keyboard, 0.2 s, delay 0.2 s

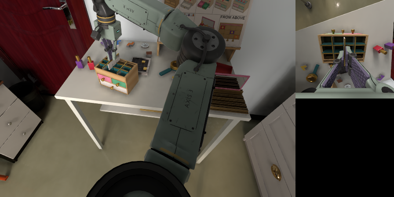R -153 370 550, -5 100 3, -90 -5 43, 2. Base. Camera 542, 0 77 64, 100 0 0

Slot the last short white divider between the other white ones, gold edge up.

> f1 x2
